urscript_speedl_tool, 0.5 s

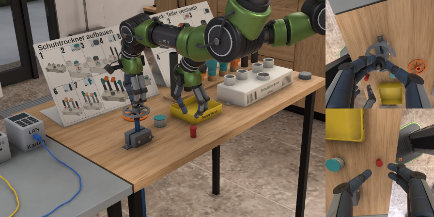R 63 593 1310, 8 100 -2, 78 -8 -62, 36, tips 0 -27 146, 12 26 147, -12 26 147. L -108 541 1290, 4 100 -8, -47 9 88, 18, tips 0 18 143, 12 -16 145, -12 -17 146. Base. Camera 685, -2 41 91, 100 5 0

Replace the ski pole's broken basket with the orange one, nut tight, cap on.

speedl(in_tool([0.000, 0.000, 0.001, 0.01, -0.01, 0.00]), a=5) # right
rq_move(182) # right
set_thumb([0.000, 0.000, 0.000]) # right
set_index([0.000, 0.000, 0.000]) # right
set_middle([0.000, 0.000, 0.000]) # right
speedl(in_tool([0.000, -0.005, -0.055, 0.00, 0.00, 0.00]), a=5) # left
rq_move(249) # left
set_thumb([0.000, 0.006, 0.005]) # left
set_index([0.000, -0.005, 0.003]) # left
set_middle([0.000, -0.005, 0.004]) # left
set_base([0.000, 0.000, 0.000])
